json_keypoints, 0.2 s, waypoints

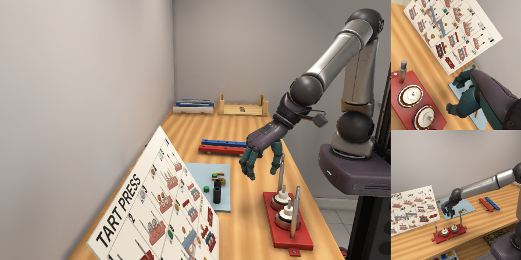R 426 333 129, -1 -9 -100, 93 36 -4, 49, tips 15 15 125, 24 78 126, 6 79 126, -10 41 65, -22 39 58. Base. Camera 540 1051 488, 8 -94 -32, -100 -9 0
{"arm": {"points": [427.8, 343.7, 248.6, 394.4, 321.0, 130.5, 458.4, 345.9, 127.6], "thumb": [15.1, 14.8, 124.6], "index": [23.9, 78.1, 125.5], "middle": [6.2, 78.8, 125.9], "ring": [-9.9, 40.6, 65.0], "little": [-21.8, 39.5, 58.2]}, "base": [0.0, 0.0, 0.000]}

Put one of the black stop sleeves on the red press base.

{"arm": {"points": [486.1, 299.3, 237.2, 445.9, 292.6, 119.2, 507.1, 324.2, 116.7], "thumb": [15.2, 14.9, 124.7], "index": [23.9, 78.8, 125.5], "middle": [6.5, 79.2, 125.9], "little": [-20.8, 39.5, 59.1]}, "base": [0.0, 0.2, 0.000]}
